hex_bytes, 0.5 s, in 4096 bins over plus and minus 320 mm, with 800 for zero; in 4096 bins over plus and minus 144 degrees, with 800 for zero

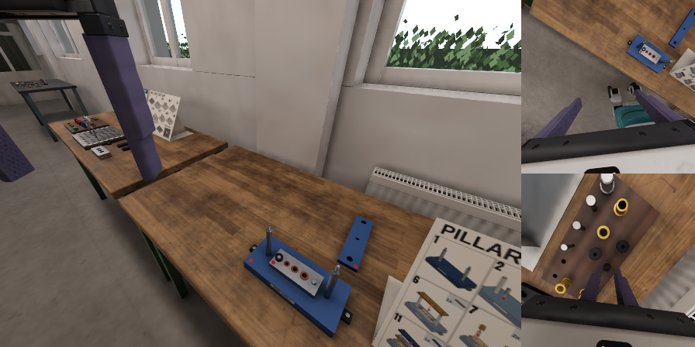R 675 455 251, 0 100 0, 21 0 98, 30. L -183 99 165, 0 100 0, 100 0 2, 128. Base. Camera 528, 0 55 84, 100 0 0

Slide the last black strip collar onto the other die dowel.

8087EE899800800800C4F800800800800800800000800800800
